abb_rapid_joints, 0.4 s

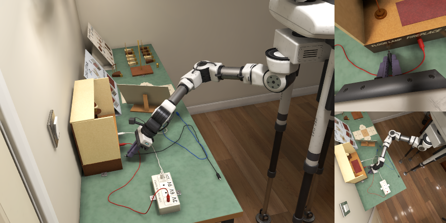R joints 46 83 -100 100 -135 57 62, 894 56 855, 66 8 -74, 12 -99 1, 11. Torso joints 646. Base. Camera 767 1101 1680, -4 -86 -52, -99 9 -7
MoveAbsJ [45.9,83.5,-99.9,99.7,-134.8,56.6,61.6], vmax, fine, tool0;
g_MoveTo 10.7;
Set_torso [646.5];
Set_base [0.0,0.0,0.0];

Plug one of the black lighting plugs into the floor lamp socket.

MoveAbsJ [44.7,83.2,-99.7,97.3,-134.3,55.8,60.5], vmax, fine, tool0;
g_MoveTo 0.5;
